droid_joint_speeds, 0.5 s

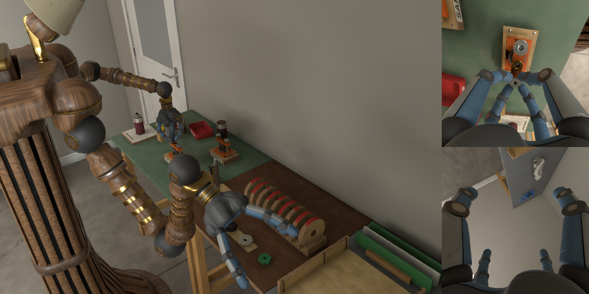R joints 51 31 15 132 -4 -107 -17, 369 -833 431, 37 -73 -57, 39 -44 81, 195, tips 0 -110 179, 109 0 179, 0 109 179, -109 0 179. L joints 73 81 -107 120 73 -81 109, 544 364 133, 0 1 -100, -51 -86 -1, 23, tips 0 21 178, 21 -1 178, -1 -22 178, -22 0 178. Torso joints 424. Base. Camera 14 -1404 1131, 36 78 -51, 89 -46 -7

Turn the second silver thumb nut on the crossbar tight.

[0.00, 0.00, 0.00, 0.00, 0.00, 0.00, 0.00, 0.00, 0.000, 0.000, 0.000, 0.000, 0.000, 0.000, 0.000, 0.000, 0.000, 0.000, 0.000, 0.000, -0.06, 0.19, -0.12, 0.01, 0.09, 0.21, -1.78, 0.96, 0.000, 0.000, 0.000, -0.002, 0.000, -0.001, 0.000, 0.002, -0.001, 0.002, 0.000, -0.001, -0.001, 0.000, 0.000, 0.000]
